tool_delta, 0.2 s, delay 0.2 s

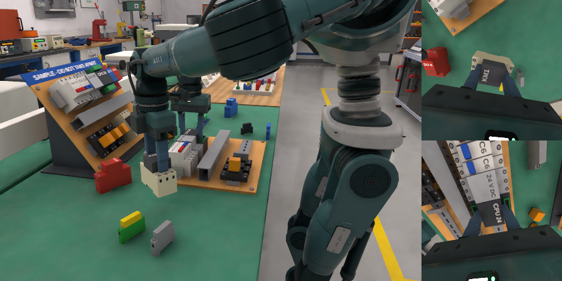R -59 340 912, 0 100 0, -97 0 24, 45. L -117 300 627, 0 100 0, 57 0 -82, 45. Base. Camera 420, 0 37 93, 100 0 0

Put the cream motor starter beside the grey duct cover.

R501500500500500500515 L502500497500500500490 B500500500
